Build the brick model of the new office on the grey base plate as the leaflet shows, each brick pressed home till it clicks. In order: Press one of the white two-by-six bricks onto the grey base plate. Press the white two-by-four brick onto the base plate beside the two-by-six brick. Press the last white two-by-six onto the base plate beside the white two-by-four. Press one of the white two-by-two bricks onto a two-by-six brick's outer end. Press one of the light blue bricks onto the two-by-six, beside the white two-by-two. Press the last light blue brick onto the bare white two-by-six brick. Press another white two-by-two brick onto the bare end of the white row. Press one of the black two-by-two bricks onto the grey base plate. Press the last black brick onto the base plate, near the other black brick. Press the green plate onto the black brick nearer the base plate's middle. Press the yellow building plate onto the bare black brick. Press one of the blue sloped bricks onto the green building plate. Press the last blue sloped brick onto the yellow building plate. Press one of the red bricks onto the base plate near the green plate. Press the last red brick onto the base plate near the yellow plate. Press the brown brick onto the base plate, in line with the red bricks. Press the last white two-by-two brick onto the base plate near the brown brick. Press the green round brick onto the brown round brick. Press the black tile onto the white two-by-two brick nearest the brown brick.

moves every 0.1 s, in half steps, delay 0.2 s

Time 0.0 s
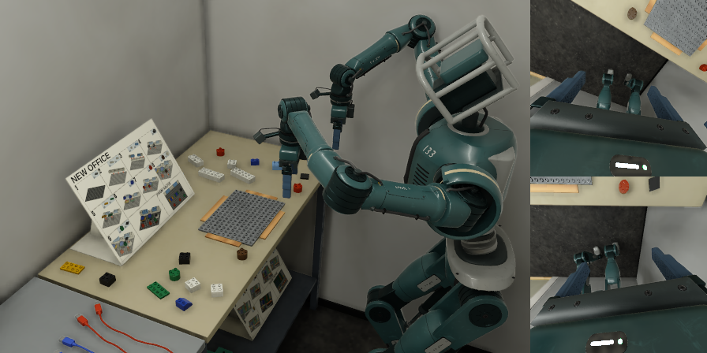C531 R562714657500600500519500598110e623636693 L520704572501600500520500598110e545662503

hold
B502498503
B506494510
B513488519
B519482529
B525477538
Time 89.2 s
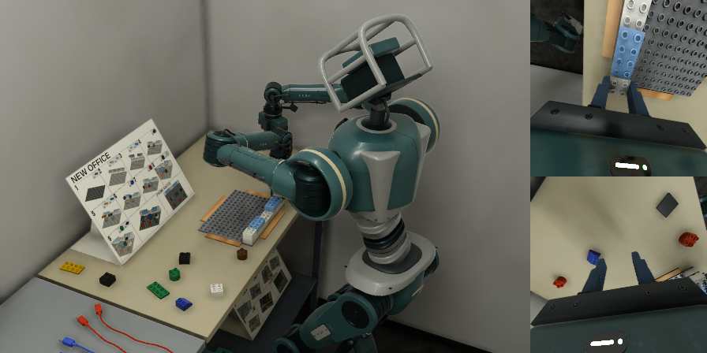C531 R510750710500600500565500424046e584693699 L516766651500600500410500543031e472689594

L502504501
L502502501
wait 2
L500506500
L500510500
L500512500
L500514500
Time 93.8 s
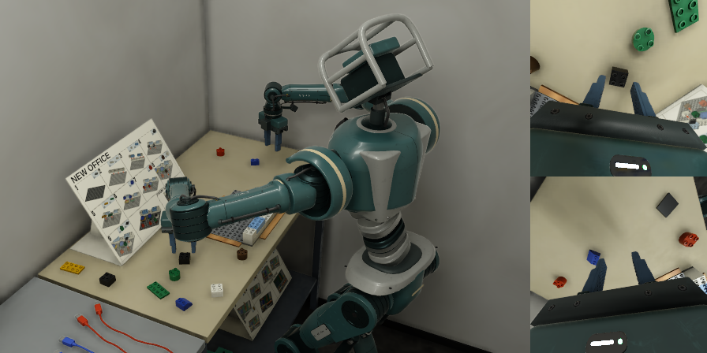C531 R510750710500600500565500424046e584693699 L444766578500600500400500497046e461686508

L500536500
L497526501
L500516500
hold
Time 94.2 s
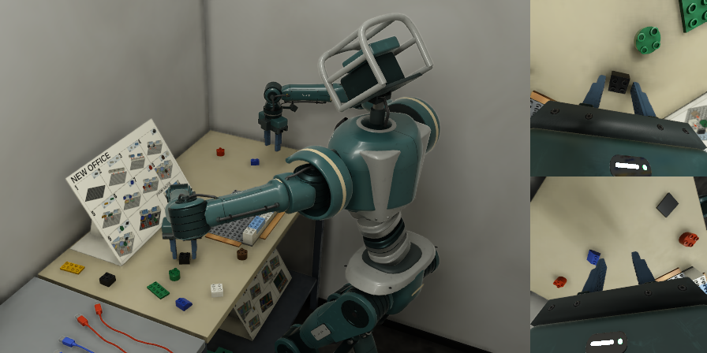C531 R510750710500600500565500424046e584693699 L444773578500600500400500497046e460687511

hold
L500498500499500502460
L500500500499500502460
L500500500500500500460
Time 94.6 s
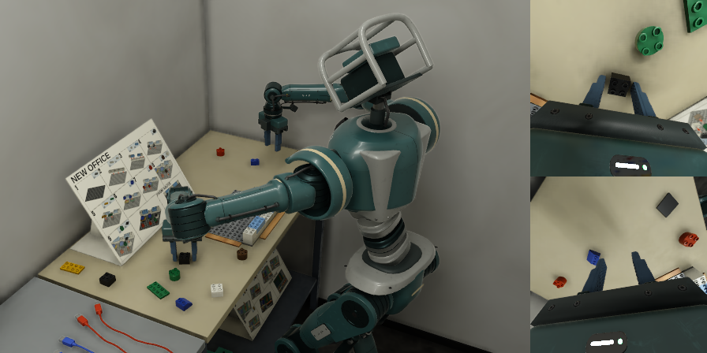C531 R510750710500600500565500424046e584693699 L445773578500600500400500497045e460687511

L500500500500500500465
L500500500500500500500
hold
hold
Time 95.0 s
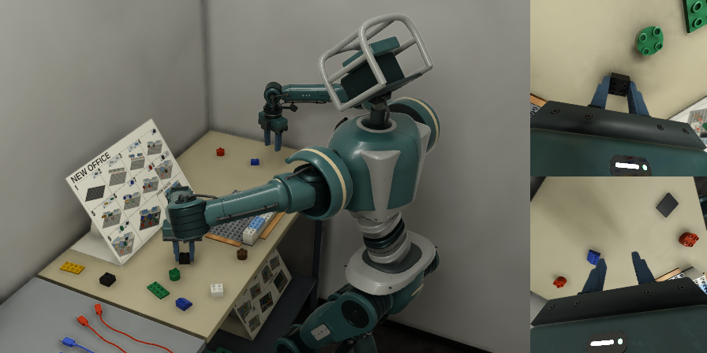C531 R510750710500600500565500424046e584693699 L445774578500600500400500497031e460687511

hold
L503480508500498500500
L512462518500494500500
L529458543500482500500
L545464567500470500500
L551472579500466500500e477484568
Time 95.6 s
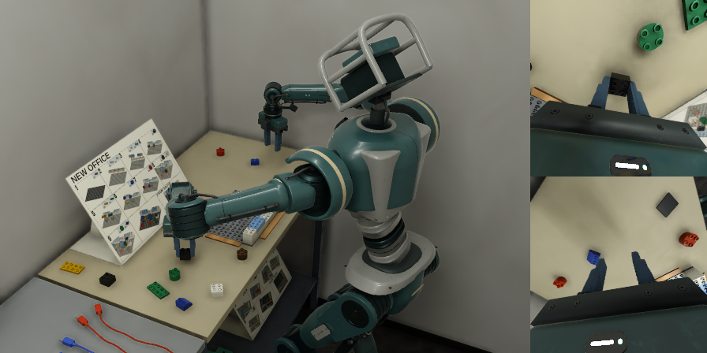C531 R510750710500600500565500424046e584693699 L447768581500600500400500493031e459686513

L552482581501464498500
L556486583501464498500
L556490583500464500500
L554494582500464500500
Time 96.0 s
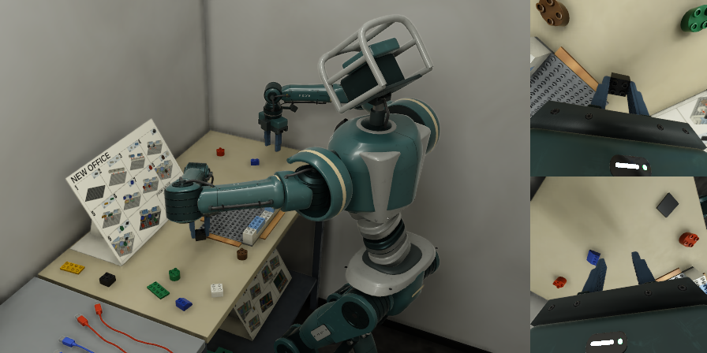C531 R510750710500600500565500424046e584693699 L458763598500600500405500468031e454684529

L555496585503462499500
L556498583503462499500e503498595
L555500585500464500500
L554502582500464500500
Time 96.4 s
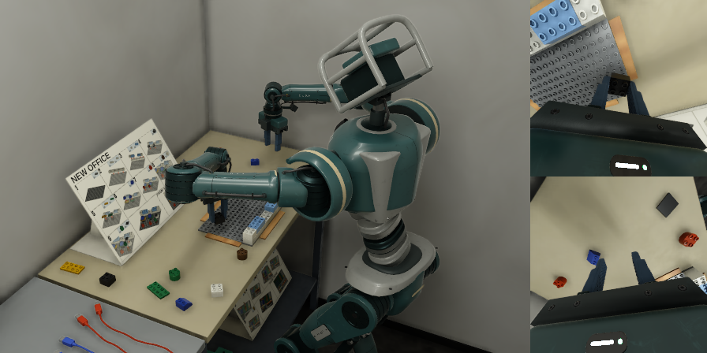C531 R510750710500600500565500424046e584693699 L471761617500600500418500443031e453683550

L554506582503464499500
L554508582502464501500
L554512582502464501500
L550518576500466500500
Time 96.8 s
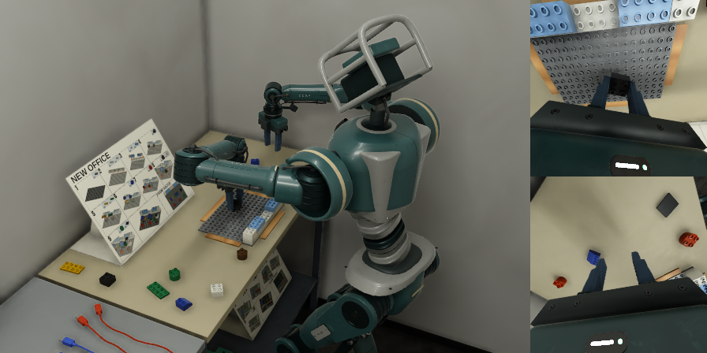C531 R510750710500600500565500424046e584693699 L483762635500600500437500423031e458686570

L541524566500472500500
L527528542502482501500
L512528518
L504518506
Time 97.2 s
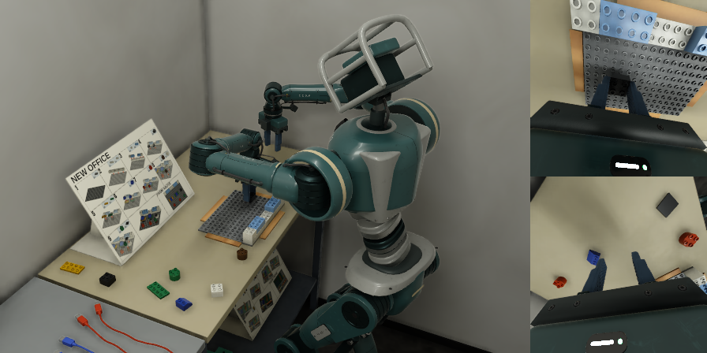C531 R510750710500600500565500424046e584693699 L493767650500600499456499410031e465690585

L501506503501500498500
hold
hold
L500502500500498500500
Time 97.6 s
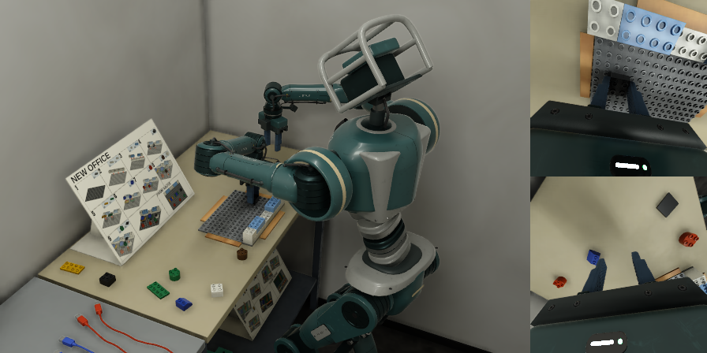C531 R510750710500600500565500424046e584693699 L494770652500600500458500409031e466692586

L500504500
L500506500
L500506500
L500506500
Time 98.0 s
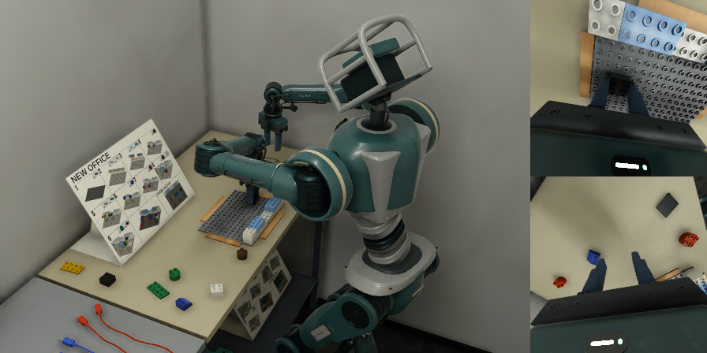C531 R510750710500600500565500424046e584693699 L494770652500600500459500409031e466692586

hold
hold
L502502501
L504502502
hold
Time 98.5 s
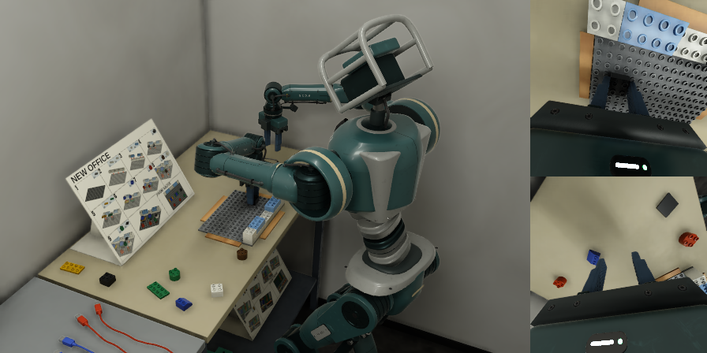C531 R510750710500600500565500424046e584693699 L494771652500600500459500409031e466692586

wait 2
L500504500
L500508500
L500512500
L500518500
L500520500
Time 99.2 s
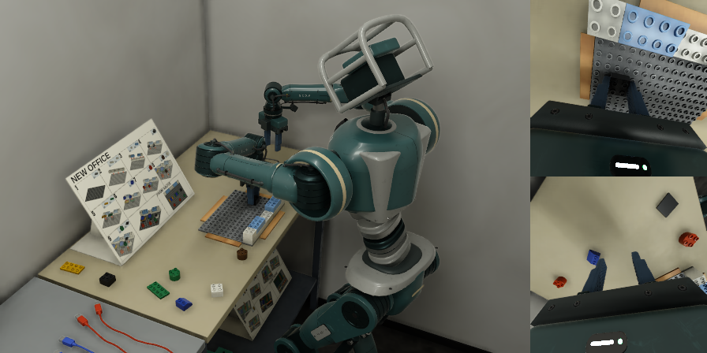C531 R510750710500600500565500424046e584693699 L494771652500600500459500409031e466693586

L500518500
hold
L500518500
hold
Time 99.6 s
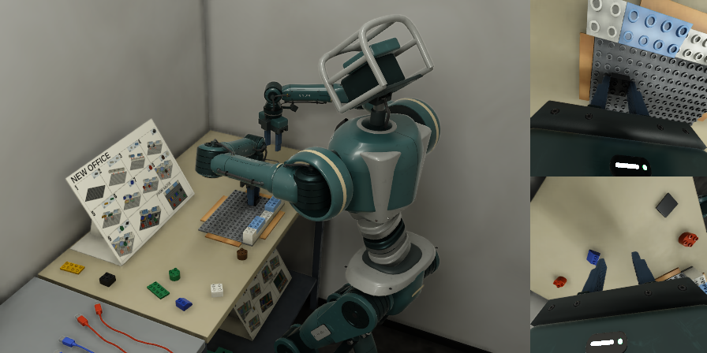C531 R510750710500600501565500424046e584693699 L494772652500600500459500409031e466693587

hold
L500512500e501496503
L500504500500500500515e501494503
hold
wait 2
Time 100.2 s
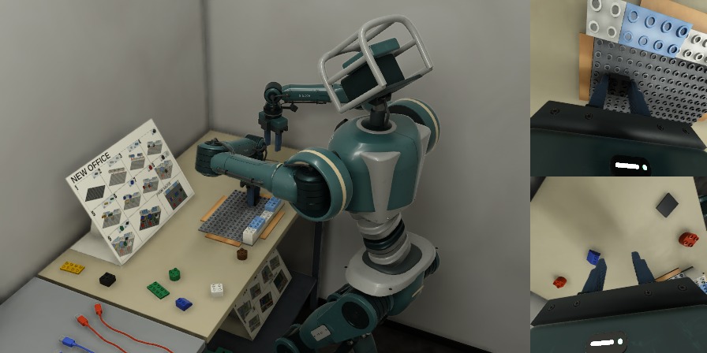C531 R510750711500600500565500424046e584693699 L494773652500600500459500409044e466692587

L500496500
L500476500
L497456497
L479454478
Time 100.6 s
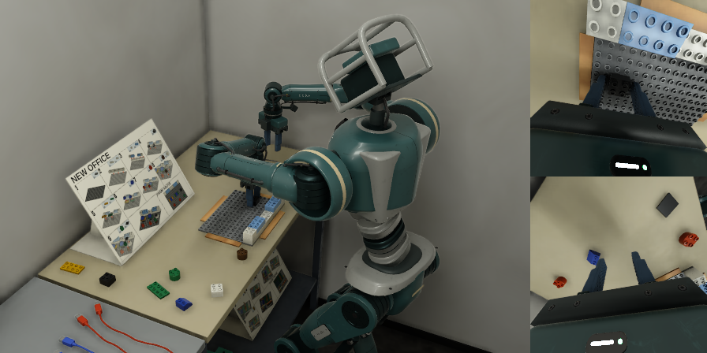C531 R510750710500600500565500424046e584693699 L494770652500600500459500409046e466691587

L457464458
L438474441
L430482430500502500500
L425486426
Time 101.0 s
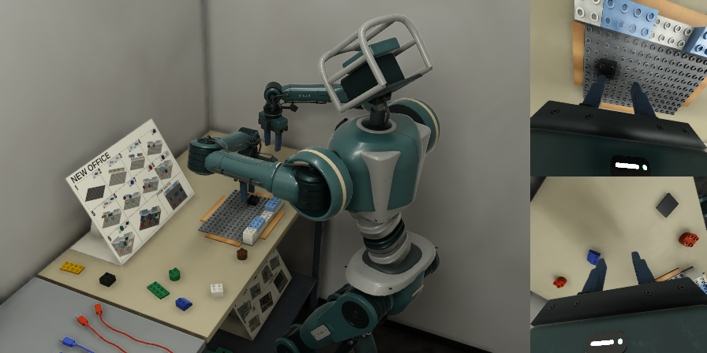C531 R510750710500600500565500424046e584693699 L486762644500600500459500409046e460686576

L421490425498502499500
L423492425
L425492426499502502500e487488418
L423494425499502502500e492490418
